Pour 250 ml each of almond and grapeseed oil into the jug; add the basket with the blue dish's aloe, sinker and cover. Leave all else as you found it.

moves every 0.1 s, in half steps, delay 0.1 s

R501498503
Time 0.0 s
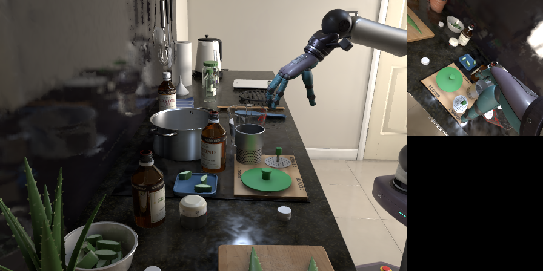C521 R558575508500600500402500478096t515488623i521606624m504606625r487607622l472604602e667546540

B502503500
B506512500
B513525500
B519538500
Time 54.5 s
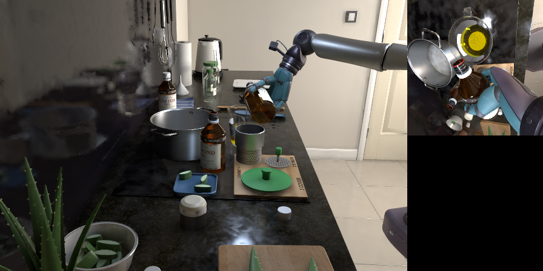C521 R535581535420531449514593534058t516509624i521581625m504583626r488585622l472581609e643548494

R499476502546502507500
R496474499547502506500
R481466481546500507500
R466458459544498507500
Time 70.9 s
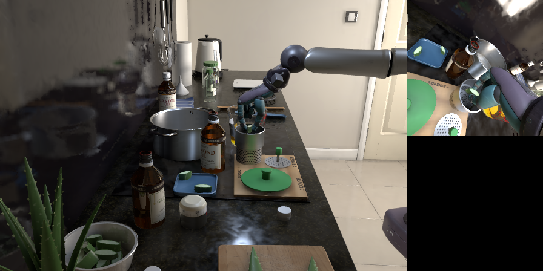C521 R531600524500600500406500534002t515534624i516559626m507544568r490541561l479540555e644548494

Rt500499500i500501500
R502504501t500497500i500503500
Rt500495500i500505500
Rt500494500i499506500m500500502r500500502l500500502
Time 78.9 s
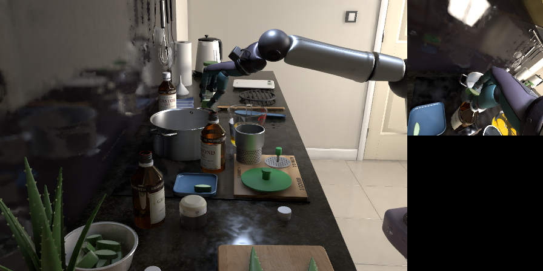C521 R501572507465593505428469562002t515534624i516557626m506544569r490541561l479540555e628552488

R594500558496486482500
R590516557498496463500
R583538554499502455500
R574564549500506456500
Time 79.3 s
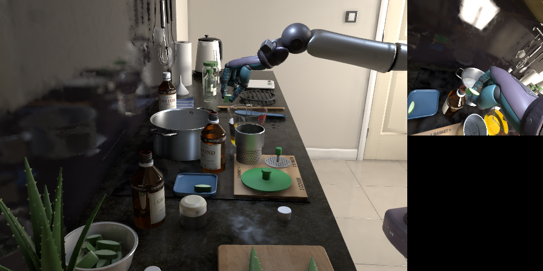C521 R517572516470595498420476554001t515534624i516557626m506544569r490541561l479540555e642548491

R566584542502506458500
R554582533503506467500
R540568524502504475500
R525540515503502486500
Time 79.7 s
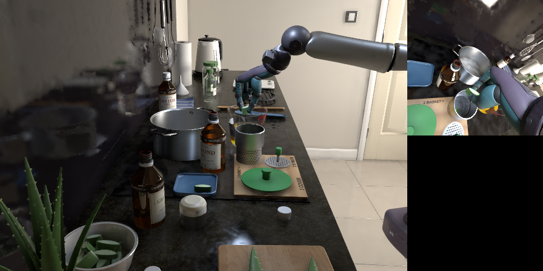C521 R529584523493600499418495556001t515534624i516557626m506544569r490541561l479540555e642548492

hold
hold
hold
hold
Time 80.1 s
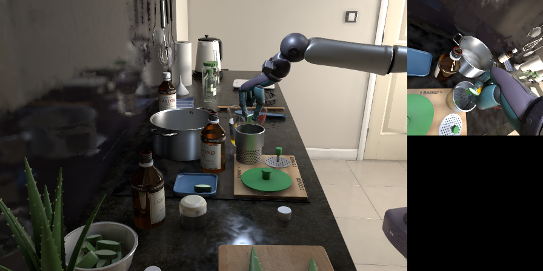C521 R532590525500600500418500557001t515534624i516557626m506544569r490541561l479540555e642548492

hold
hold
R505516504
R508534507
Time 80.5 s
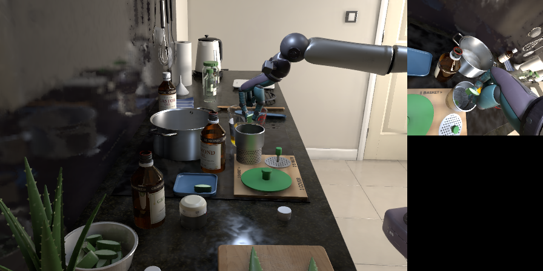C521 R532590525500600500418500557001t515534624i516557626m506544569r490541561l479540555e642548492

R507552509
R506558506
R505556504
R504548501t501504499i500497499
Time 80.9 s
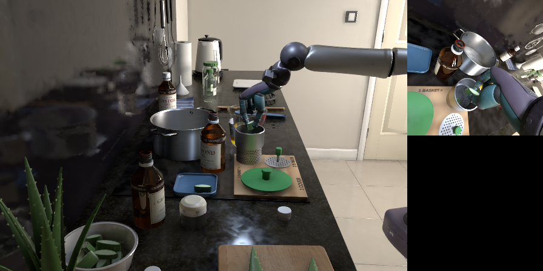C521 R533597526500600500418500557001t515534624i516557626m506544569r490541561l479540555e643548492

R504530501t500501500i500499500
Rt500499500i500501500
Rt500497500i500503500
Rt500495500i499505500
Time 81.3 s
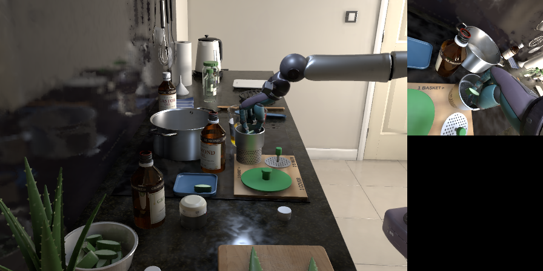C521 R533604526500600500418500557003t515533625i516558626m506544569r490541561l479540555e643548492

Rt500494499i499508499m500500502r500500502l500500502
Rt500497500i499506500l500499503
Ri500503500m500500502r500500503l500498503
Rt500501500m500500502l500499503
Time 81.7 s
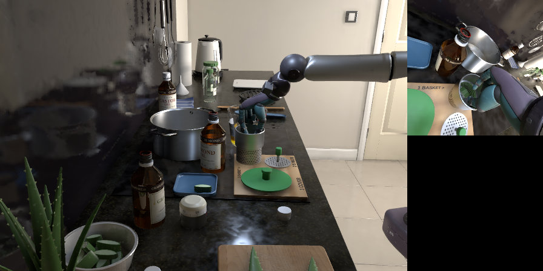C521 R533604526500600500418500557011t515528624i515565625m506544570r490541562l479540556e644548492

Rm500500502r500500502
Rm500500502r500500502
Rm500500502
hold
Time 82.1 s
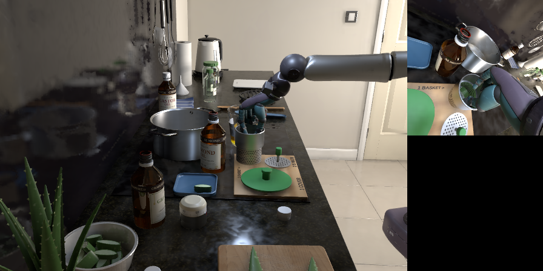C521 R533604526500600500418500557011t515529624i515565626m506544573r490541565l479539559e644548492

hold
R502478501
R503454499498502499500t500498500i500501499
R507430486496510501500
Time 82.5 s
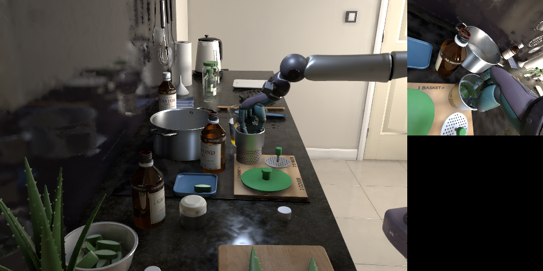C521 R533603526500600500418500557011t515529624i515565626m507544574r490541566l479539559e644548492

R511422468493520502500
R513432450492532504500
R511450438490538503500
R495472435489544502500
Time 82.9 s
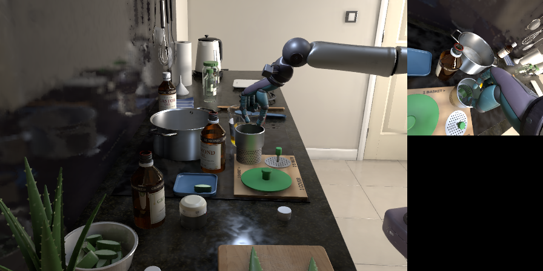C521 R534591522499600497424501565013t515527624i515566625m506544574r490541566l479539559e644547491

R476484435488544504500e460508499
R459494435488546504500
R448496436488544504500
R444500436488546504500
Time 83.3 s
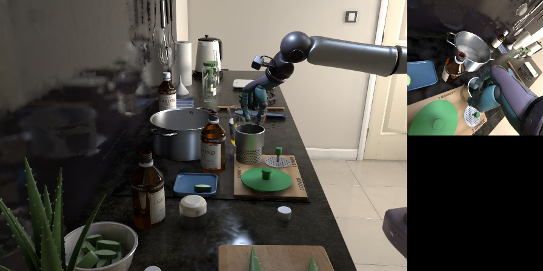C521 R531587510495599491443504582013t515527624i515566625m506544574r490541566l479539559e640548490

R439500437488546504500
R441504437488546504500
R442508436488544504500
R442528436488544504500
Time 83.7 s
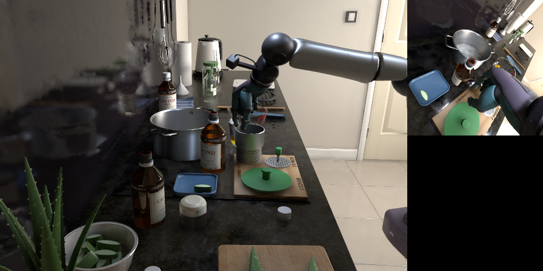C521 R520587499489599486467509594013t515527624i515566625m507544574r490541566l479539559e625553487

R440548435488544504500
R442576440488542504500
R447590444488538504500
R460584457490532503500
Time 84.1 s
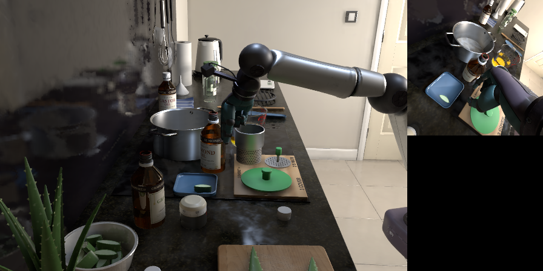C521 R510594488483597483491515598013t515527624i515566625m506544574r490541566l479539559e609562481

R471564469493524502500
R484538484
hold
hold
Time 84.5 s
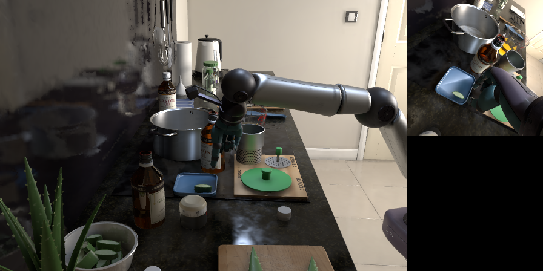C521 R504607482479596482507520598013t515527624i515566625m506544574r490541566l479539559e601569477

hold
hold
hold
R502498501
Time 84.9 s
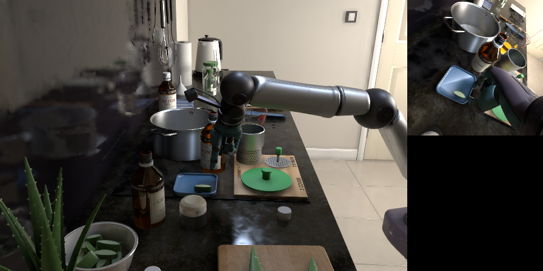C521 R503607481479596482507520598013t515527624i515566625m507544574r490541566l479539559e601569477

hold
hold
R492516499t500502500
R482532498t500505499i500498499m500500498r500500498l500500498
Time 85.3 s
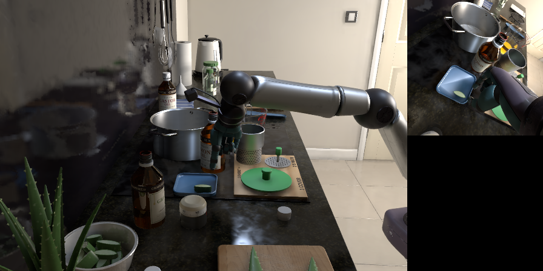C521 R503607481479596482507520598013t515527624i515566625m506544574r490541566l479539559e601569477

R474548495t500502500i500501500m500499500r499500500l501500500
R473552493t500503499i500498500m500500499r500500499l500500499
R477548492m500500498r500500498l500500498
R485542495m500500497r500500497
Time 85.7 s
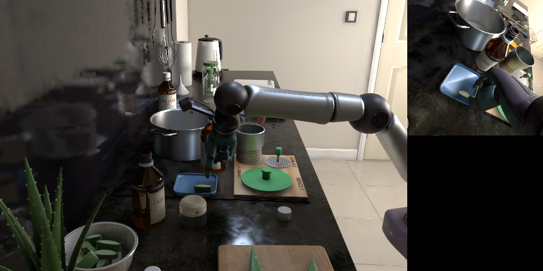C521 R499614480479596482507520598010t515530624i516566625m507543573r490540565l479539559e598573476

R491536495t500498501i500500501m500500502r500500502l500500501
R495532496t500501500i500499500m500500502r500500502
R497522497t500497501i500502500m500500503r500500503
Rt500499501i499500500
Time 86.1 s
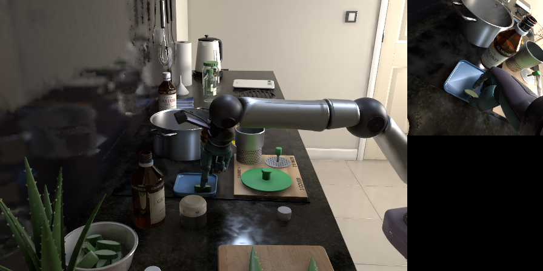C521 R497621479479596482507520598009t515530624i516564625m507544573r490540565l478539558e596575476

hold
Rt500504500i500497500
Rt500506500i501495500
Rt500506500
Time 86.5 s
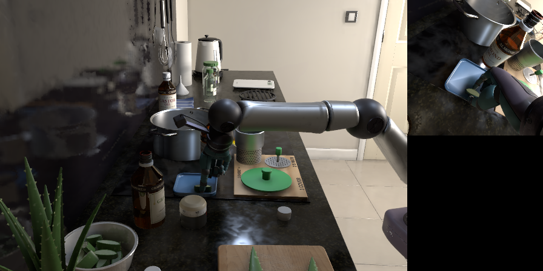C521 R497622479479596482507520598009t515529625i515564625m507543574r490540566l478539559e595575475

Rt500505500i500496500
Rt500502499i500499499
Rt500504498i500496498m500500498r500500498l501500499
Rm500500497r500500497l501500498
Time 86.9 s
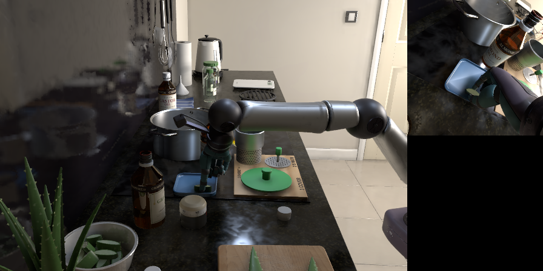C521 R497622479479596482507520598003t515534625i515561626m507544574r490540566l478539559e596575475

Rt500505499i501495499l501500497
Rm500500497r500500497
Rm500500497r500501498l500501498
Rr500501498
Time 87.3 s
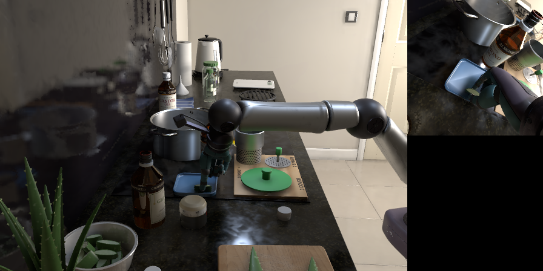C521 R497622479479596482507520598002t515535624i516560625m507544571r490540563l479539556e596575475

hold
hold
R502480501
R503460503
